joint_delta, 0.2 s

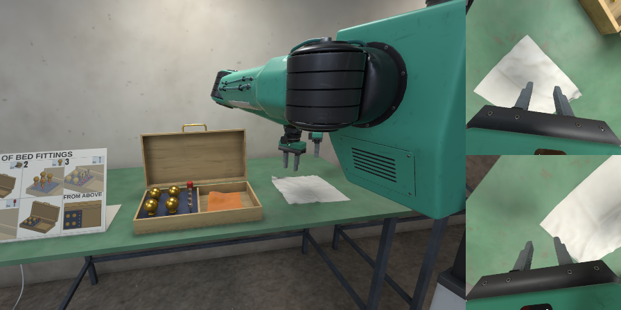R joints 87 41 -109 71 98 -72 -15, 687 -335 122, -7 3 -100, -69 72 7, 41. L joints 90 1 -112 78 94 -68 7, 582 -93 126, 1 0 -100, 94 35 1, 41. Torso joints 721. Base. Camera -212 520 494, 88 -37 -30, -39 -92 -2

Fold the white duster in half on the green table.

R509498493520483512604500 L517506488549505513613500 B500500500
